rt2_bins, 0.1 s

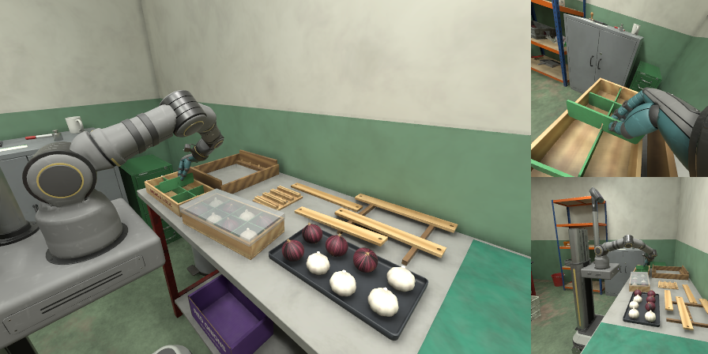R 410 305 838, -48 4 -87, 6 100 1, 0, tips 12 33 104, 18 43 105, 3 45 105. Base. Camera 43 -596 1204, 62 69 -38, 73 -68 -4

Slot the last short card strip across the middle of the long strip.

0 128 128 126 128 128 128 255 128 128 128 128 128 128 128 128 128 128 128 128
